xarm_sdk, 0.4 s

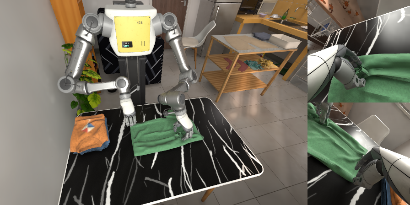R 513 -81 783, 0 0 -100, 100 8 0, 22, tips 15 32 134, 25 70 135, 6 70 135, -12 70 131. L 649 178 763, -14 -11 -98, -78 -60 18, 45, tips 14 -20 134, 25 -81 136, 6 -81 135, -11 -82 131. Base. Camera 1094 -113 1461, -71 20 -67, 23 97 4
right.set_servo_cartesian([512.7, -81.3, 783.4, -179.8, 0.1, 94.7])
right.set_gripper_position(182)
right.move_thumb(15.4, 31.6, 134.1)
right.move_index(24.8, 69.8, 135.3)
right.move_middle(6.2, 70.2, 135.3)
right.move_ring(-11.5, 70.4, 131.2)
left.set_servo_cartesian([649.1, 178.4, 763.1, 169.7, -0.3, -52.3])
left.set_gripper_position(367)
left.move_thumb(13.6, -20.4, 133.8)
left.move_index(25.0, -81.3, 135.7)
left.move_middle(6.3, -81.5, 135.0)
left.move_ring(-11.1, -81.6, 130.9)
base.move(0.0, 0.0, 0.0)

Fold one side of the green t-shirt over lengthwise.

right.set_servo_cartesian([512.7, -81.4, 783.4, -179.8, 0.2, 94.7])
right.set_gripper_position(180)
right.move_thumb(15.8, 30.9, 134.0)
right.move_index(24.8, 69.9, 135.5)
right.move_middle(6.2, 70.4, 135.6)
left.set_servo_cartesian([648.6, 178.4, 764.3, 169.7, -0.3, -52.3])
left.set_gripper_position(316)
left.move_thumb(14.1, -23.4, 133.8)
left.move_index(25.0, -76.3, 134.7)
left.move_middle(6.3, -77.4, 135.0)
left.move_ring(-11.1, -78.1, 130.9)
